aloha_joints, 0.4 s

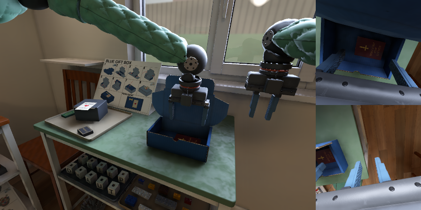R joints 108 59 -101 92 99 -94 24, 818 -453 932, 0 1 -100, 15 -99 -1, 32. L joints 120 -3 -122 83 119 -64 82, 779 -242 872, 14 2 -99, 16 -99 0, 104. Torso joints 466. Base. Camera 306 -401 1121, 80 48 -37, 52 -85 2
[2.101, -0.055, -2.124, 1.445, 2.073, -1.116, 1.423, 0.95, 1.885, 1.026, -1.758, 1.606, 1.730, -1.640, 0.424, 0.29, 0.466, 0.000, 0.000, 0.000]

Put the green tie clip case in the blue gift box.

[2.169, 0.102, -2.146, 1.635, 2.042, -1.087, 1.410, 0.58, 1.885, 1.026, -1.758, 1.604, 1.730, -1.640, 0.423, 0.29, 0.466, 0.000, 0.000, 0.000]
